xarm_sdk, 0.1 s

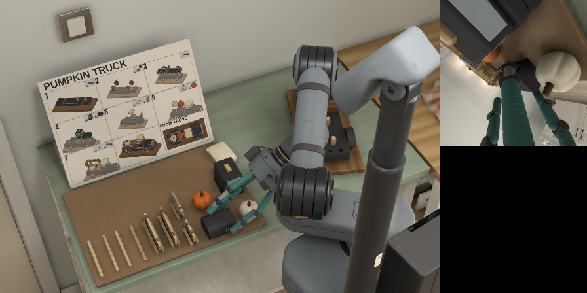R 436 133 58, 13 78 -62, -10 -61 -79, 76. Base. Camera -516 731 1519, 58 -36 -73, -55 -83 -2
arm.set_servo_cartesian([436.0, 133.3, 58.3, -128.1, 0.2, -9.4])
arm.set_gripper_position(508)
base.move(0.0, 0.0, 0.0)

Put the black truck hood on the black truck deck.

arm.set_servo_cartesian([436.0, 133.8, 56.7, -128.1, 0.2, -9.4])
arm.set_gripper_position(315)
base.move(0.0, -0.2, 0.0)
